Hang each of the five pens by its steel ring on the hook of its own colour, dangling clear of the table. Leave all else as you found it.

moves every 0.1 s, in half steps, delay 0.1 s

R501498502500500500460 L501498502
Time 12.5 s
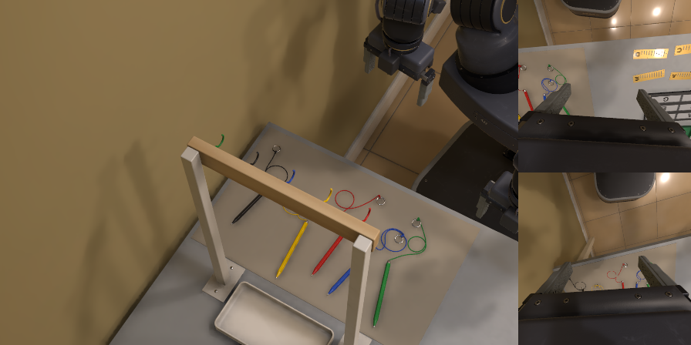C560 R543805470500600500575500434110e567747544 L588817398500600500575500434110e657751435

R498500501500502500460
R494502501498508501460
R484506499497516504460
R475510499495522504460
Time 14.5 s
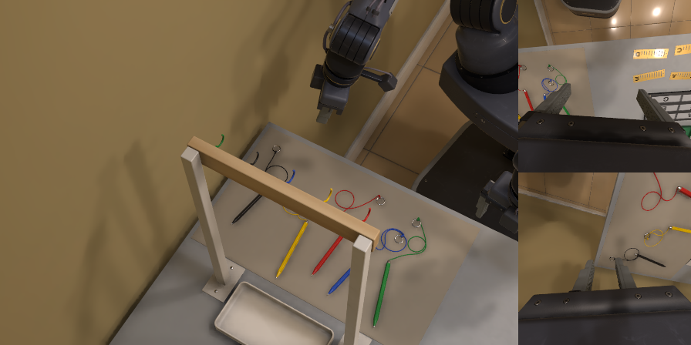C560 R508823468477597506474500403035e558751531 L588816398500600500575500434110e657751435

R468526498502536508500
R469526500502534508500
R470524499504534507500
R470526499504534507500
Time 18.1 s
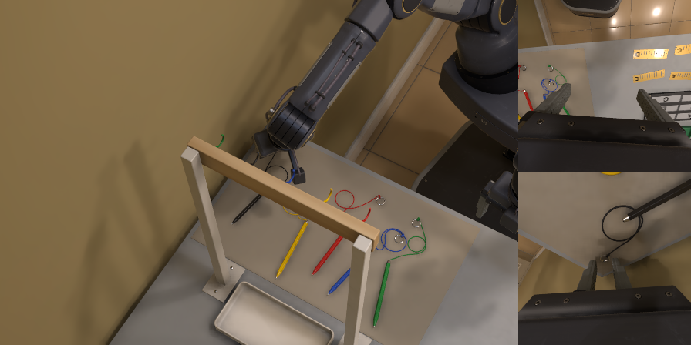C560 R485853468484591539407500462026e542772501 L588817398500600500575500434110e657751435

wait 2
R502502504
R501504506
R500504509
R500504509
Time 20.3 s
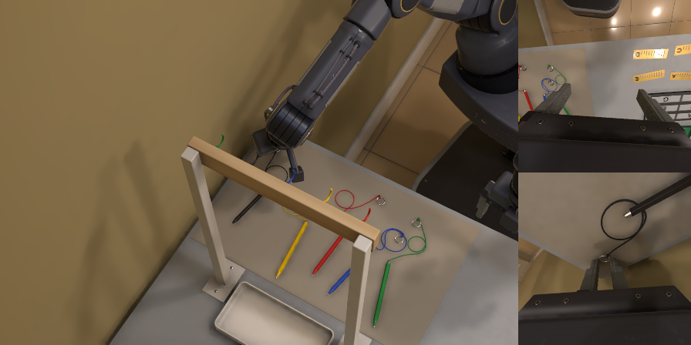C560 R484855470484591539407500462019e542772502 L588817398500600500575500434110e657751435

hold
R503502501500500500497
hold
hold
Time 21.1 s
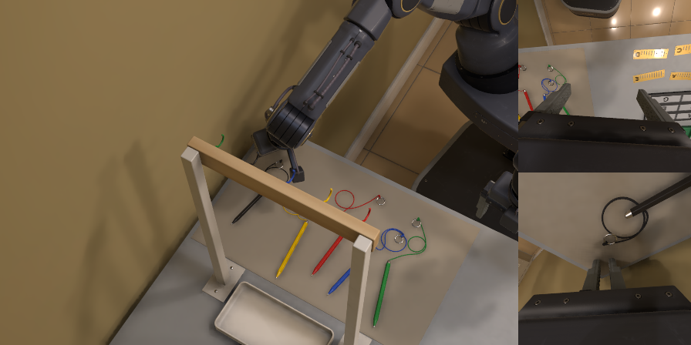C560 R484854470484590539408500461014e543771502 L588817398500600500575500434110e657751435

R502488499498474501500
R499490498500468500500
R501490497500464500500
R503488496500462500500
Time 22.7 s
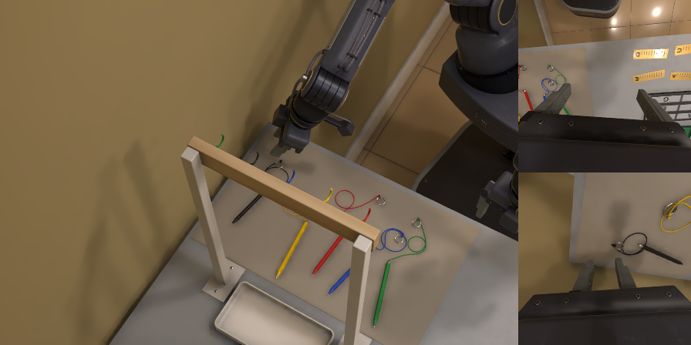C560 R486847464458591503491500400034e549758522 L588817398500600500575500434110e657751435

R505494491500462500500
R505494491500464500500
R506496490500464500500e490502525
R505498488500462500500
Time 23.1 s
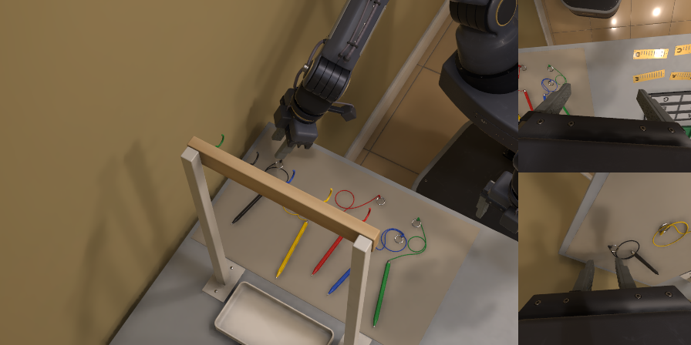C560 R486846462458591493517500401034e549757525 L588817398500600500575500434110e657751435

R504498489500462500500
R504500489500462500500
R504500489500462500500
R502502490500462500500
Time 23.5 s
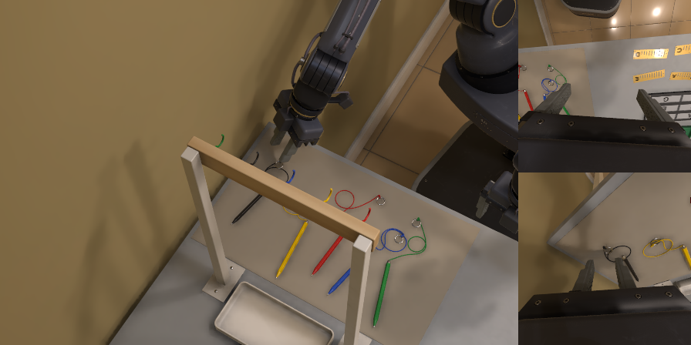C560 R487846459462591481545500411034e547758530 L588817398500600500575500434110e657751435

R501504493500462500500
R500506496498468501500
R501504497498472501500
R500504500500482500500
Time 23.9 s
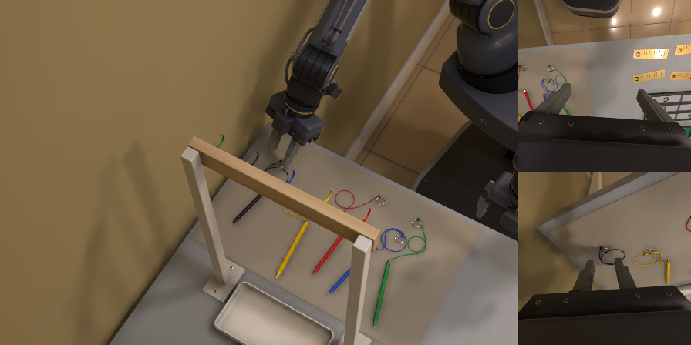C560 R487847457469590471569500428034e543760535 L588817398500600500575500434110e657751435

R498504501500490500500
hold
R503498501
R503496501500500500500
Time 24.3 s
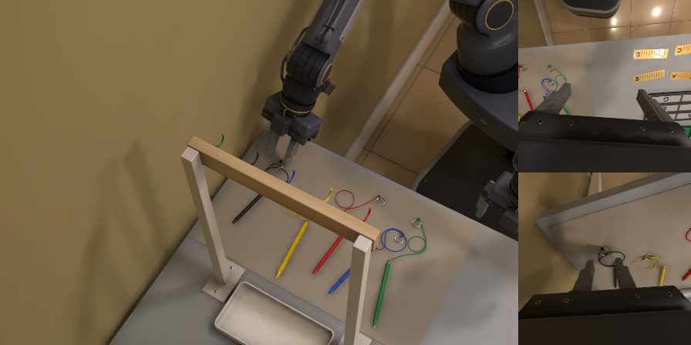C560 R486848457471591469574500433034e542761535 L588817398500600500575500434110e657751435

hold
hold
R502504499500498500491
R499512498500494500500
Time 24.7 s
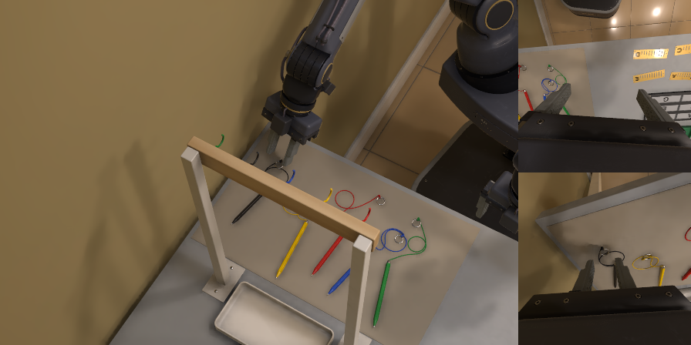C560 R486848457472591469574500433034e542761535 L588817398500600500575500434110e657751435

R498516496500492500500
R497520495500492500500
R500518496500494500500
R499514498500496500500
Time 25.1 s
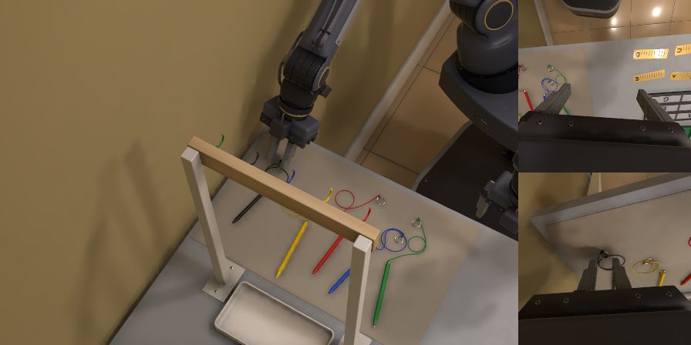C560 R485852456474591467578500437025e539764535 L588817398500600500575500434110e657751435

R502510499
R503506501
hold
hold
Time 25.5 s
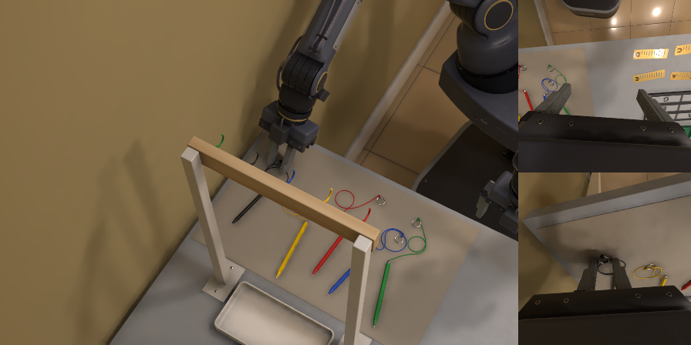C560 R485855456474591467579500438025e538765534 L588817398500600500575500434110e657751435

hold
R501498502500500500497
R500498500500500500496
hold
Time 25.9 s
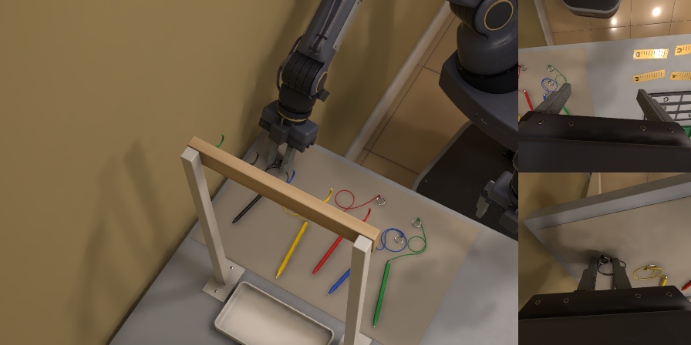C560 R485854456474591467579500438025e538765534 L588817398500600500575500434110e657751435

R503498501
R503498501500500500497
hold
R503498501500500500497
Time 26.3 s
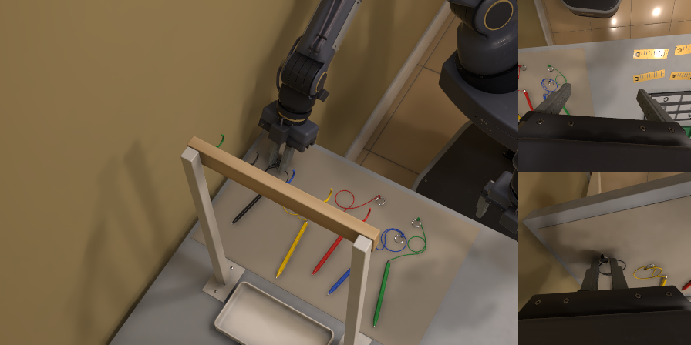C560 R485855456474591467579500438018e538765534 L588817398500600500575500434110e657751435

hold
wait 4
R501496502 L503496501
R501486502e496492502 L503488501e497490499
R502474499e496478502 L503474501e497476499
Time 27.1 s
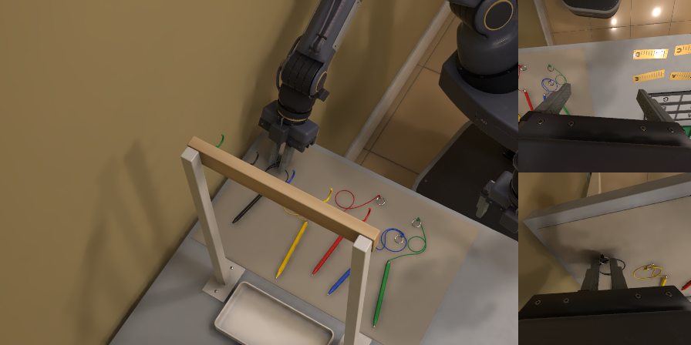C560 R485854456474591467579500438017e538765534 L588816398500600500575500434110e657751435

R502462499e497466499 L501462502e497464499
R502452499e500458500 L503454501e497460499
R503448501e503456501 L503450501e497460499
R503450501e503458501 L503450501e497460499
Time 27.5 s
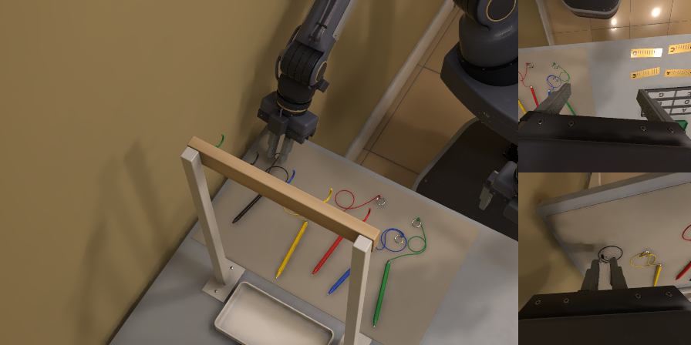C560 R485844456474591467579500438017e539755535 L588806398500600500575500434110e657742435

R503454501e500460500 L503454501e497460499
R503458501e499462498 L503460501e497462499
R503464501e499464498 L503464501e496464497
R502460499e499462498 L503460501e496462497
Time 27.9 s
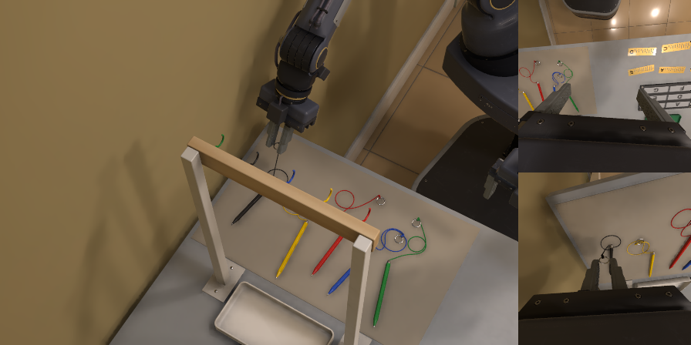C560 R485835456474591467579500438017e539746535 L588797398500600500575500434110e657733435

R501458502e497460499 L503458501e496460497
R501458502e497460499 L501460502e497460499
R503460501e499462498 L503460501e497462499
R502460499e499462498 L503460501e497462499
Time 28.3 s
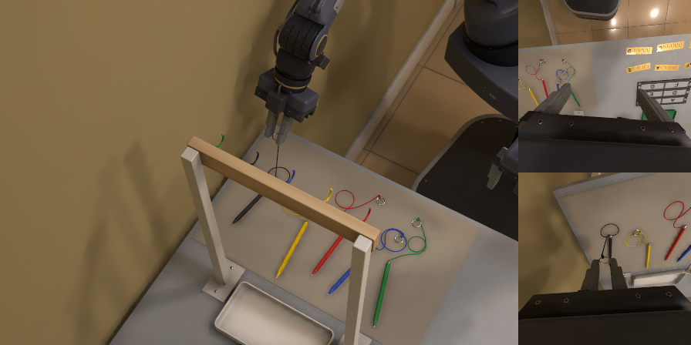C560 R485826456474591467579500438017e539737535 L588788398500600500575500434110e657724435

R503458501e497462499 L503460501e497462499
R503460501e497460499 L503460501e496460497
R503462501e496462497 L503462501e498460496
R503468501e496464495 L503470501e496460497
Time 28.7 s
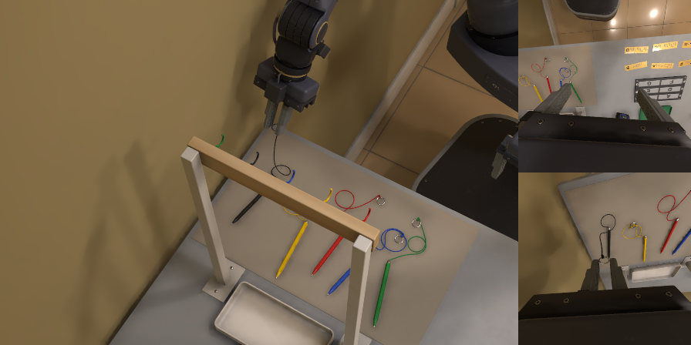C560 R485817456474591467579500438017e538728535 L588779398500600500575500434110e657715435

R501480502e496476497 L503480501e496474497
hold
hold
R503496501
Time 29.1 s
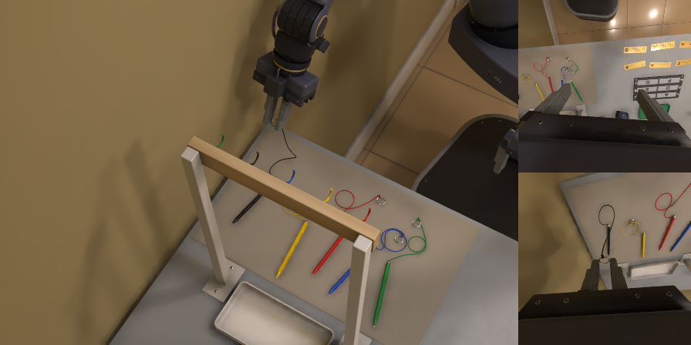C560 R485815456474591467579500438017e538725535 L588777398500600500575500434110e657711435

hold
hold
hold
hold
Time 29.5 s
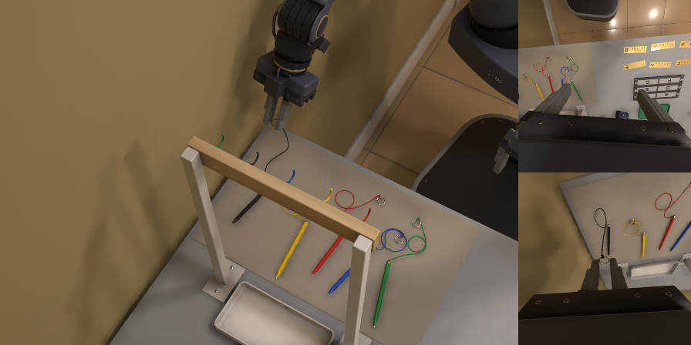C560 R485815456474591467579500438017e538725535 L588777398500600500575500434110e657711435

hold
hold
R501488497
R499476494499500503500
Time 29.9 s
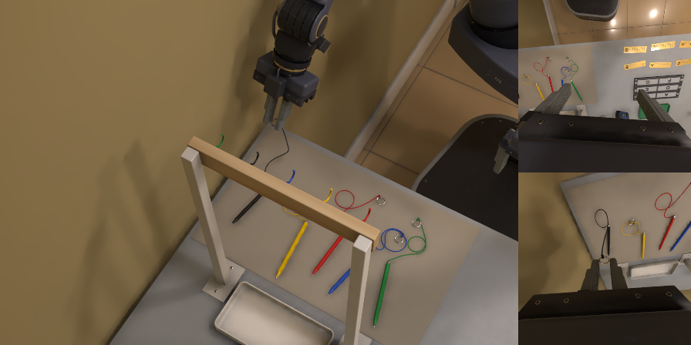C560 R485814456474591467579500438017e538725535 L588777398500600500575500434110e657711435

R496458487495498504500
R490444480492498506500
R486430471490498507500
R482416460487496511500
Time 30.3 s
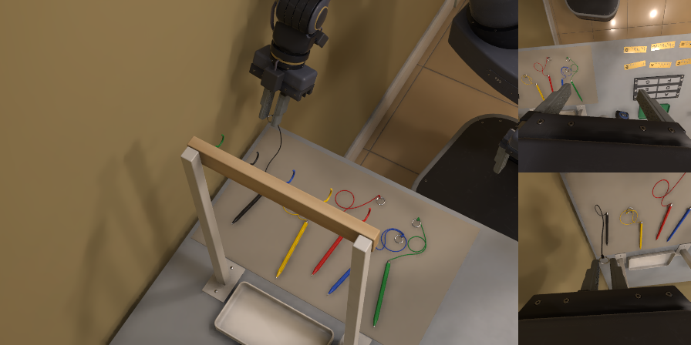C560 R483803451471588462579500439017e540723535 L588777398500600500575500434110e657711435

R478412451486496512500
R475412445485496510500
R474412442485498510500
R475414441486498512500
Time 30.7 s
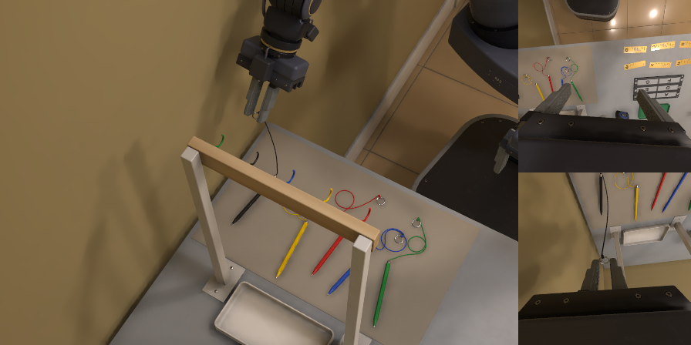C560 R477784439466581452581500441017e541723532 L588777398500600500575500434110e657711435

R477410440486496512500
R479412443486496512500
R482404444484496512500
R488404448483496511500
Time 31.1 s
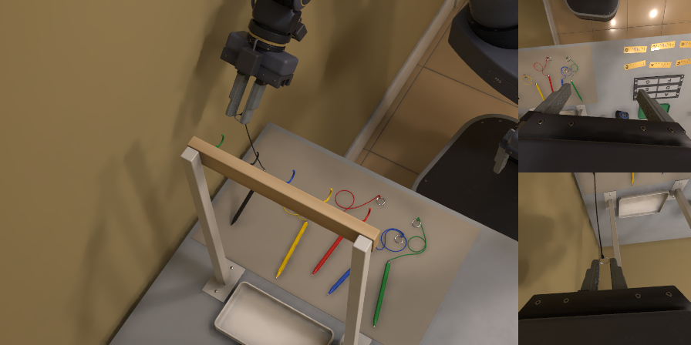C560 R472764426461572442583500444017e539725525 L588777398500600500575500434110e657711435

R497400453483498511500
R506402457486498512500e500508469
R516404459486496512500e504504471
R524414464485496510500
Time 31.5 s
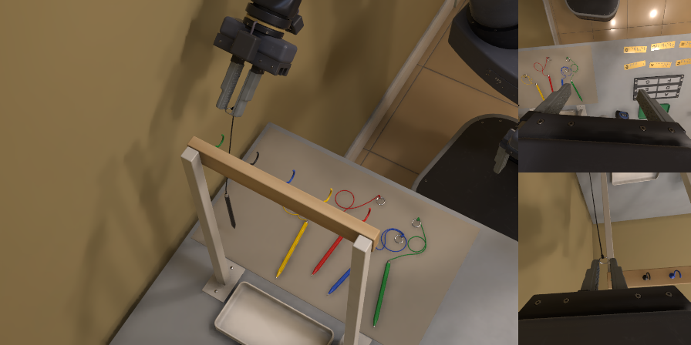C560 R472743416457562434584500446017e540726518 L588777398500600500575500434110e657711435

R538428464487498509500
R548444466488498508500
R548466470489498505500
R545478474491498504500
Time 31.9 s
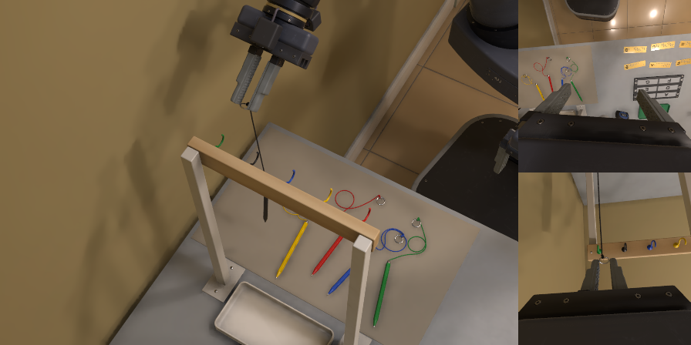C560 R481731408455553428585500447017e544723516 L588777397500600500575500434110e657711435

R538490477494498505500
R531496482 L501500502
R522498489498500501500
R515498495
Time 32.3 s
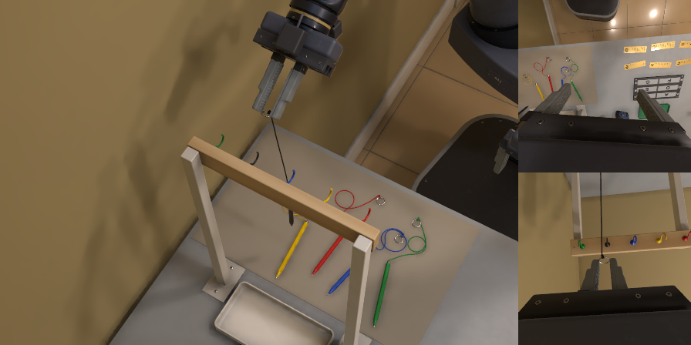C560 R487730404455550426585500448017e547721516 L588777398500600500575500434110e657711435

R508500498
hold
hold
hold
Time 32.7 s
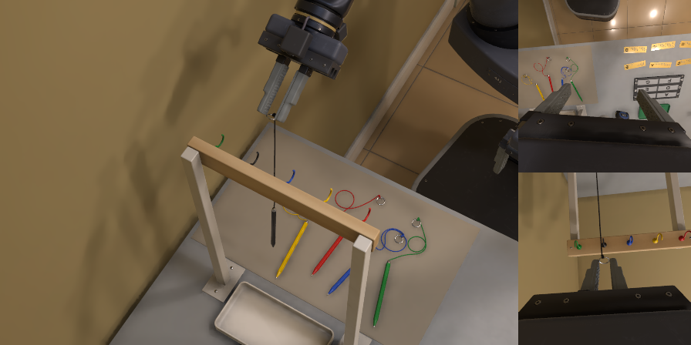C560 R488730404455550426585500448017e547721516 L588777398500600500575500434110e657711435

hold
hold
hold
hold
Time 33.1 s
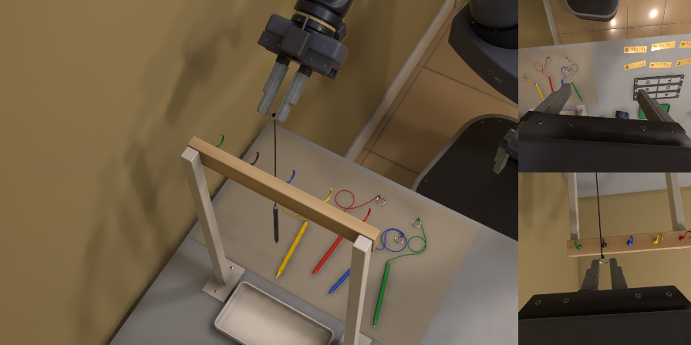C560 R488730404455550426585500448017e547721516 L588777398500600500575500434110e657711435

hold
hold
hold
hold
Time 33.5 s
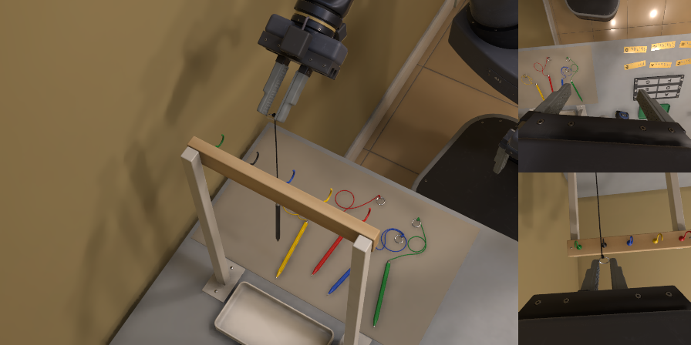C560 R488730404455550426585500448017e547721516 L588777398500600500575500434110e657711435

hold
hold
hold
hold
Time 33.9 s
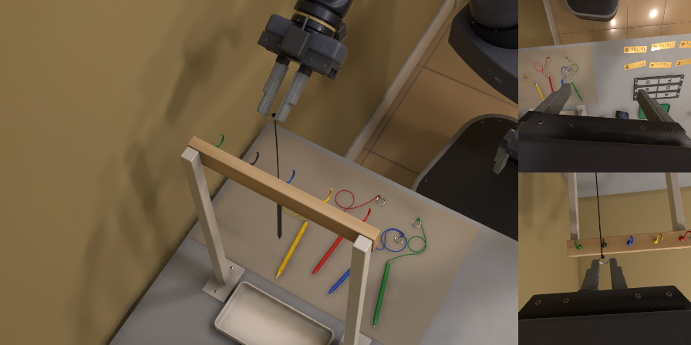C560 R488730404455550426585500448017e547721516 L588777398500600500575500434110e657711435

hold
hold
hold
hold
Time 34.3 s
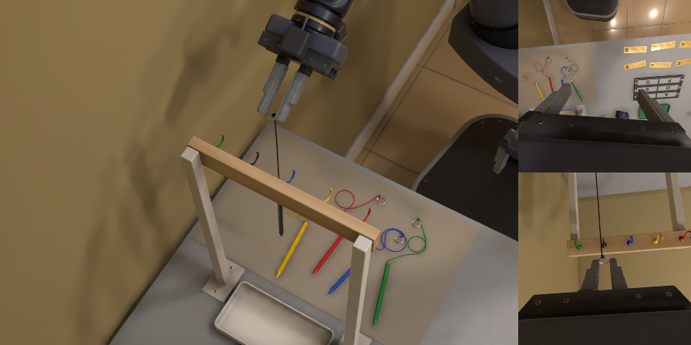C560 R488730404455550426585500448017e547721516 L588777398500600500575500434110e657711435

hold
hold
hold
hold
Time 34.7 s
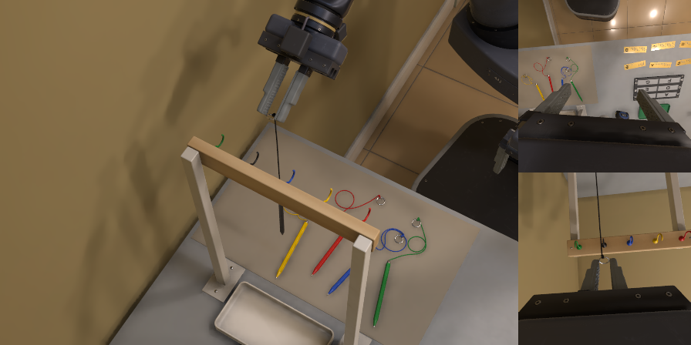C560 R488730404455550426585500448017e547721516 L588777398500600500575500434110e657711435

hold
hold
hold
hold
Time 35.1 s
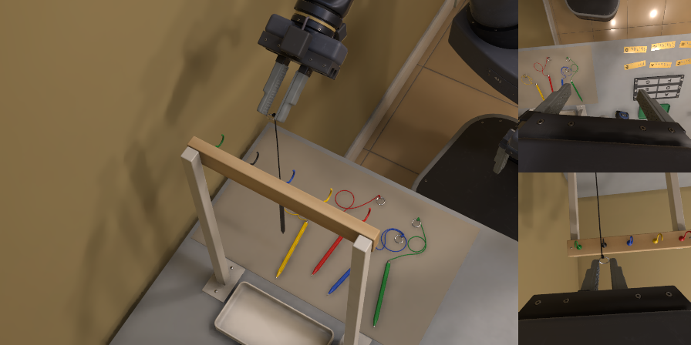C560 R488730404455550426585500448017e547721516 L588777398500600500575500434110e657711435

hold
hold
hold
hold
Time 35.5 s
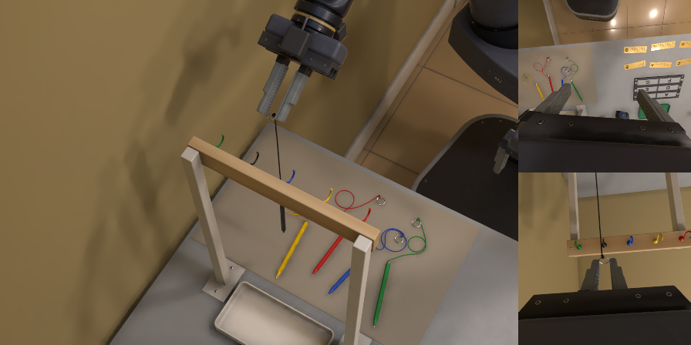C560 R488730404455550426585500448017e547721516 L588777398500600500575500434110e657711435

hold
R505502506500500500496
R505506506
R498508496
R489508481
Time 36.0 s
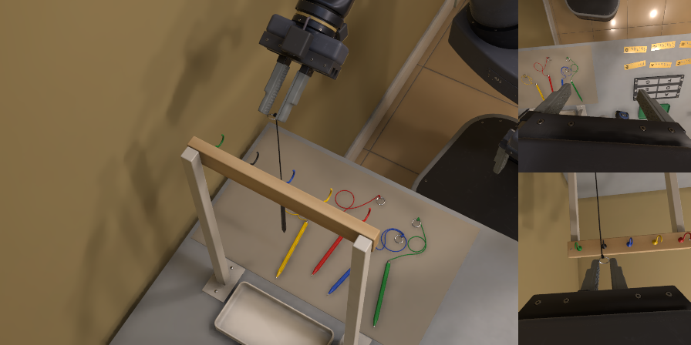C560 R488731404455550426585500448017e547721516 L588777398500600500575500434110e657711435

R485508474
R486504476
R492498484
R497498490
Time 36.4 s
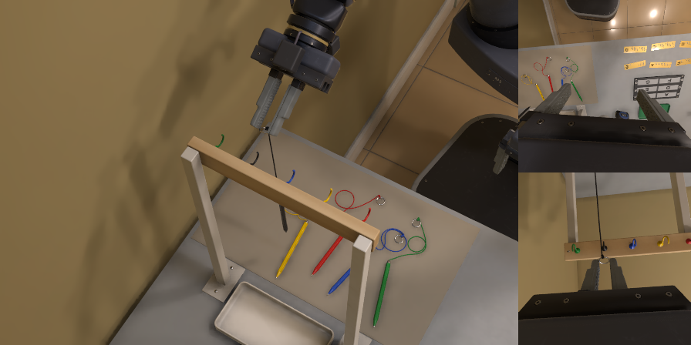C560 R485733399455550426585500448017e545725510 L588777397500600500575500434110e657711435

hold
hold
hold
hold
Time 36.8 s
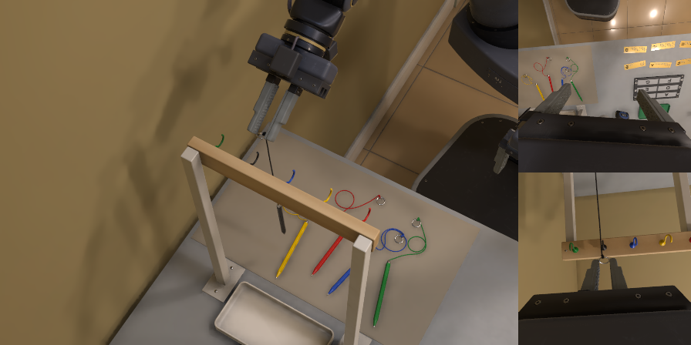C560 R485733398455550426585500448017e545725509 L588777398500600500575500434110e657711435

R501498502
hold
hold
hold
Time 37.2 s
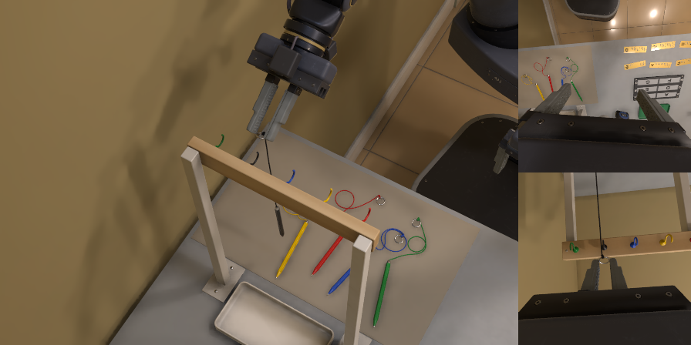C560 R484733398455550426585500448017e545725509 L588777398500600500575500434110e657711435

hold
hold
R500502500
R497506495
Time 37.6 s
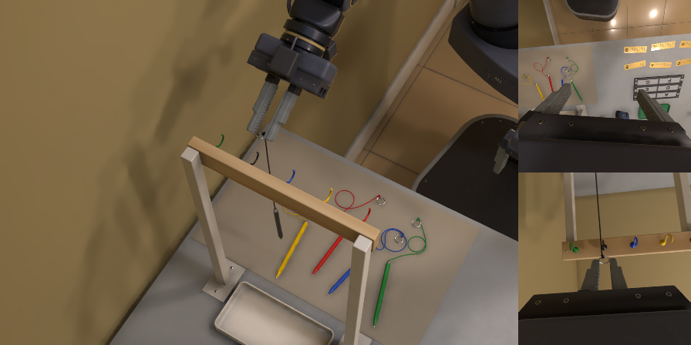C560 R484733398455550426585500448017e545726508 L588777398500600500575500434110e657711435

R496514491
R497522490
R497528495
R498526496
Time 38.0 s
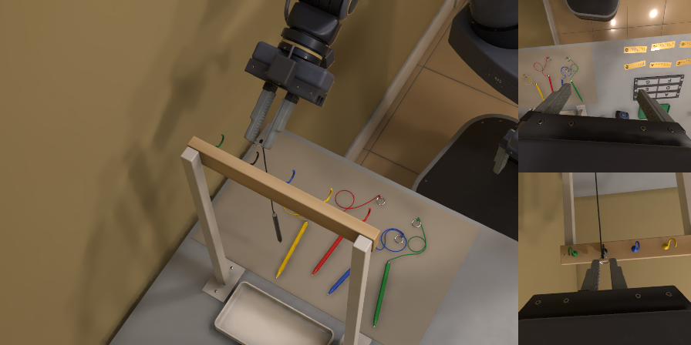C560 R483737395455550426585500448017e544727507 L588777398500600500575500434110e657711435

R499522498
R502520499
R502512499
R501506502
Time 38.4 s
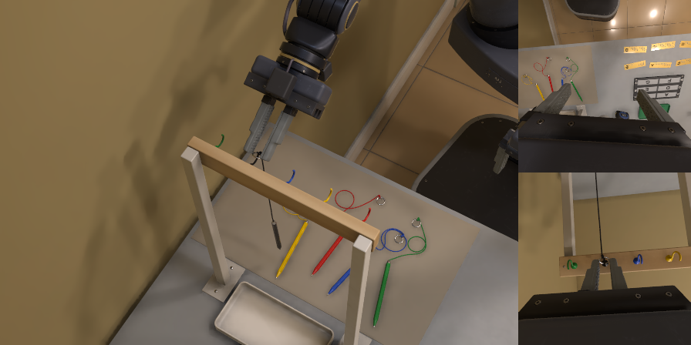C560 R483742395455550426585500448017e544727507 L588777398500600500575500434110e657711435

hold
hold
hold
hold
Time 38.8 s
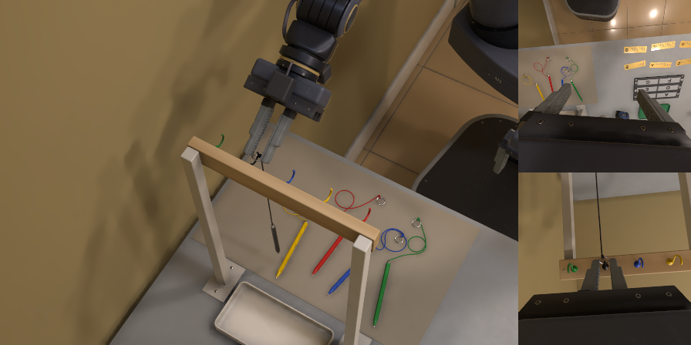C560 R482743395455550426585500448017e543727508 L588777398500600500575500434110e657711435

R503498501
hold
hold
R504498503500500500517
